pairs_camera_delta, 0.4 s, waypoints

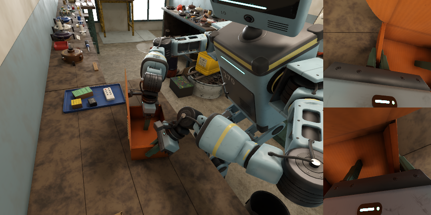R -80 59 794, -21 76 62, -17 -65 74, 90. L -48 167 632, -69 62 36, -17 -63 76, 8. Base. Camera 574, 7 -77 -64

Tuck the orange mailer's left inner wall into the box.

R: position x=-1 y=+2 z=+4 rotation rx=+0.9 ry=+0.0 rz=+0.2 grip=-1 | L: position x=-2 y=+16 z=+14 rotation rx=-4.7 ry=-0.6 rz=-0.3 grip=+15 | base forward=+0 left=+0 turn_left=+0.0
